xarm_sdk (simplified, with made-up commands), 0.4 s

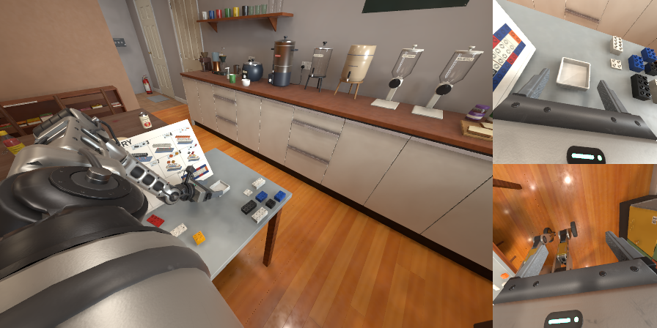R 272 -260 260, 0 0 -100, 0 -100 0, 110. L 357 533 45, 84 8 -53, 10 -100 0, 92. Base. Head 45 38. Camera 101 61 580, 56 56 -61, 71 -71 0
right.set_servo_cartesian([271.6, -259.7, 260.3, -180.0, 0.0, 0.0])
right.set_gripper_position(850)
left.set_servo_cartesian([357.1, 532.6, 45.1, 179.5, -57.9, 6.0])
left.set_gripper_position(709)
base.move(0.0, 0.0, 0.0)
head.move(45.0, 37.9)

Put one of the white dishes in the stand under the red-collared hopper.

right.set_servo_cartesian([271.4, -259.8, 260.3, -180.0, 0.0, 0.0])
left.set_servo_cartesian([367.5, 533.1, 25.2, 179.6, -57.8, 6.0])
base.move(-0.2, 0.0, 0.0)
